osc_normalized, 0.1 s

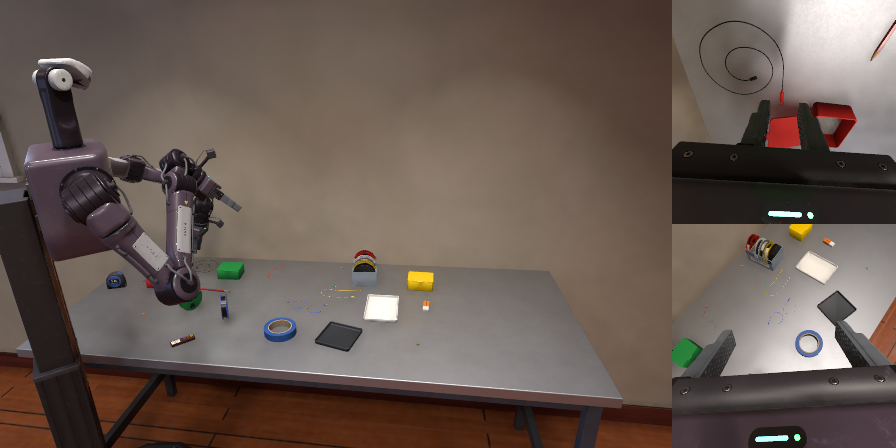R 453 -39 1294, 71 0 -71, 0 -100 0, 110. L 431 493 942, -22 16 -96, -60 -80 0, 30. Base. Camera 62 -1382 1733, 46 81 -36, 86 -51 -4

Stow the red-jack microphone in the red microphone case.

[0.004, -0.001, -0.002, 0.000, 0.000, 0.000, -1.00, -0.037, 0.030, -0.038, -0.005, -0.018, 0.001, 0.72, 0.000, 0.000, 0.000]
